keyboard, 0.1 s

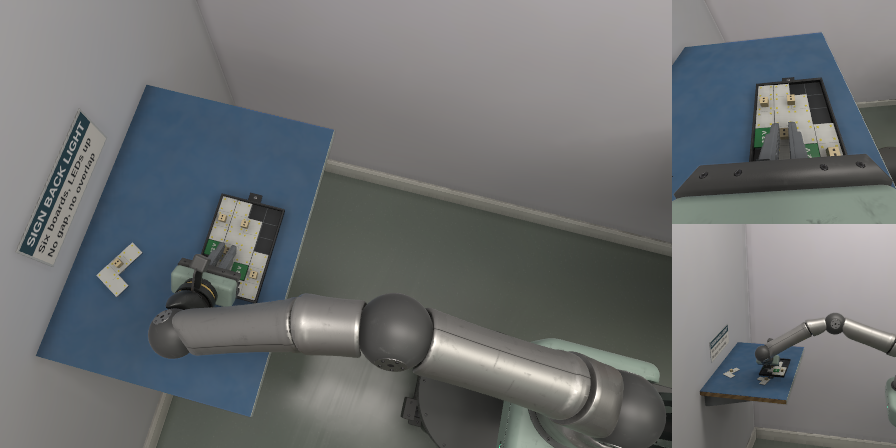R -211 1004 236, 20 64 74, 97 0 -26, 12. Base. Camera 1983, 0 96 28, 100 0 0

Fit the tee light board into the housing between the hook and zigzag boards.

> z11
